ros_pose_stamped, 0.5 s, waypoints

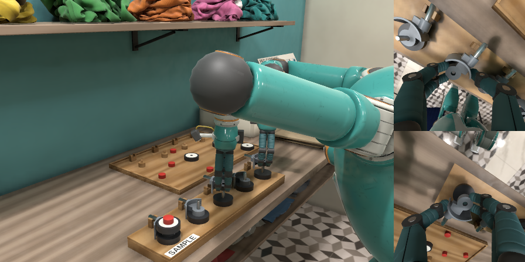R 347 15 79, 2 1 -100, -41 91 0, 34, tips 0 -26 145, 12 25 146, -12 26 147. L 383 212 80, 2 1 -100, 38 -92 0, 33, tips 0 25 145, 12 -25 147, -12 -25 146. Base. Camera 45 971 468, 46 -84 -30, -88 -48 1
right_pose: {position: {x: 0.3474, y: 0.0148, z: 0.0794}, orientation: {x: -0.207, y: 0.978, z: 0.001, w: 0.012}}
right_gripper: {position: 0.0338}
right_thumb: {thumb_x: 0.0000, thumb_y: -0.0257, thumb_z: 0.1452}
right_index: {index_x: 0.0115, index_y: 0.0247, index_z: 0.1463}
right_middle: {middle_x: -0.0115, middle_y: 0.0257, middle_z: 0.1469}
left_pose: {position: {x: 0.3831, y: 0.2116, z: 0.0795}, orientation: {x: -0.981, y: -0.194, z: -0.008, w: 0.004}}
left_gripper: {position: 0.0333}
left_thumb: {thumb_x: 0.0000, thumb_y: 0.0250, thumb_z: 0.1450}
left_index: {index_x: 0.0115, index_y: -0.0253, index_z: 0.1466}
left_middle: {middle_x: -0.0115, middle_y: -0.0254, middle_z: 0.1463}
base: {forward: 0.0000, left: 0.0000, turn_left: 0.000}

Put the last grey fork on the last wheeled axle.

right_pose: {position: {x: 0.3478, y: 0.0147, z: 0.0557}, orientation: {x: -0.207, y: 0.978, z: 0.001, w: 0.012}}
right_gripper: {position: 0.0190}
right_thumb: {thumb_x: 0.0000, thumb_y: -0.0113, thumb_z: 0.1410}
right_index: {index_x: 0.0115, index_y: 0.0134, index_z: 0.1434}
right_middle: {middle_x: -0.0115, middle_y: 0.0126, middle_z: 0.1435}
left_pose: {position: {x: 0.3832, y: 0.2118, z: 0.0558}, orientation: {x: -0.981, y: -0.194, z: -0.009, w: 0.004}}
left_gripper: {position: 0.0184}
left_thumb: {thumb_x: 0.0000, thumb_y: 0.0099, thumb_z: 0.1400}
left_index: {index_x: 0.0115, index_y: -0.0121, index_z: 0.1426}
left_middle: {middle_x: -0.0115, middle_y: -0.0132, middle_z: 0.1432}
base: {forward: 0.0003, left: 0.0000, turn_left: 0.000}
